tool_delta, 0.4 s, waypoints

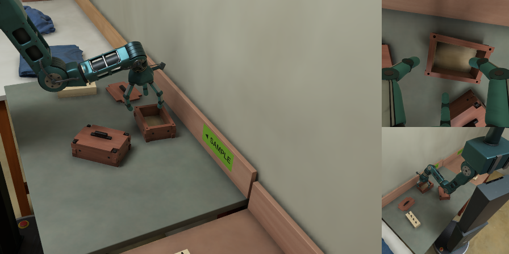R -119 756 1255, 14 99 3, 6 2 -100, 110, tips 0 -66 152, 54 31 153, -53 30 153. Base. Camera 860, 4 56 82, 100 -7 0

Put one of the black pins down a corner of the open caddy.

R462462494500517427468t500513500i483490500m516490500
